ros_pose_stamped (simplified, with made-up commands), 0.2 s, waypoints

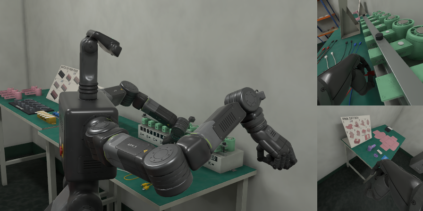R 469 -433 324, 15 26 -96, 65 -76 -10, 14, tips 17 27 106, 17 67 108, 6 44 75, -10 40 66, -22 39 60. L 512 505 30, 32 19 -93, 45 -89 -2, 4, tips 16 -33 106, 18 -59 109, 6 -45 63, -10 -43 56, -22 -42 51. Base. Camera -175 -1370 776, 29 92 -25, 95 -30 1
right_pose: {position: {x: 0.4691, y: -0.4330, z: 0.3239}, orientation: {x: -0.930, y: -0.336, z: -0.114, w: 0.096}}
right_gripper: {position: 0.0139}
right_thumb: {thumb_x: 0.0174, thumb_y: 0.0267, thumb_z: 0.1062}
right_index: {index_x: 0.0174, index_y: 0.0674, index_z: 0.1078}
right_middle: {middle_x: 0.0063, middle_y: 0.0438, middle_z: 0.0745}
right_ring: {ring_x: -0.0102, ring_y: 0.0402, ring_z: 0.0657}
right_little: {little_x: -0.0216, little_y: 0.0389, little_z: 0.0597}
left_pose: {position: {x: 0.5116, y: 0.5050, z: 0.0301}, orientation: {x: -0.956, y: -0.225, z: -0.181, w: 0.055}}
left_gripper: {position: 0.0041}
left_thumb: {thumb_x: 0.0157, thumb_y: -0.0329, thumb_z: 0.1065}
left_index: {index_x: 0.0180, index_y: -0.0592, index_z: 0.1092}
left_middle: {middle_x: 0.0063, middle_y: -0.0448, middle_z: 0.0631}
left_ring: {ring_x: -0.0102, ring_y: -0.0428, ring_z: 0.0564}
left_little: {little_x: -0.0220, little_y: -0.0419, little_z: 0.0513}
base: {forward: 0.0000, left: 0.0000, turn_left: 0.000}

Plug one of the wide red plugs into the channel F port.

right_pose: {position: {x: 0.4698, y: -0.4328, z: 0.3237}, orientation: {x: -0.930, y: -0.336, z: -0.113, w: 0.096}}
right_thumb: {thumb_x: 0.0173, thumb_y: 0.0259, thumb_z: 0.1068}
right_index: {index_x: 0.0171, index_y: 0.0679, index_z: 0.1082}
right_middle: {middle_x: 0.0063, middle_y: 0.0431, middle_z: 0.0745}
right_ring: {ring_x: -0.0104, ring_y: 0.0407, ring_z: 0.0655}
right_little: {little_x: -0.0212, little_y: 0.0391, little_z: 0.0598}
left_pose: {position: {x: 0.5179, y: 0.5064, z: 0.0295}, orientation: {x: -0.949, y: -0.253, z: -0.180, w: 0.060}}
left_gripper: {position: 0.0000}
left_thumb: {thumb_x: 0.0201, thumb_y: -0.0482, thumb_z: 0.0982}
left_index: {index_x: 0.0216, index_y: -0.0429, index_z: 0.0989}
left_middle: {middle_x: 0.0063, middle_y: -0.0452, middle_z: 0.0638}
left_ring: {ring_x: -0.0103, ring_y: -0.0429, ring_z: 0.0562}
left_little: {little_x: -0.0215, little_y: -0.0418, little_z: 0.0516}
